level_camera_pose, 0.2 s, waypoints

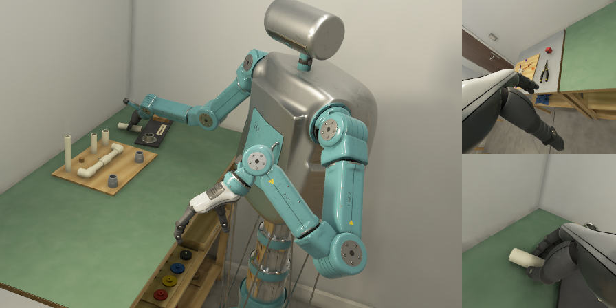R -303 968 1905, -48 87 6, 13 0 99, 21, tips 15 28 124, 21 64 125, 4 65 125. L 31 724 926, 0 100 0, 93 0 38, 96, tips 15 12 123, 21 -106 124, 4 -106 125. Base. Camera 988, 6 48 87, 99 -13 0
R424742726452587506513500599021t500500500i500500500m500500500 L508681481500600500593500538096t500500500i500500500m500500500 B500500500

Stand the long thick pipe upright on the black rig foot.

R424733726451587506512500599006t501513496i500490497m500495498
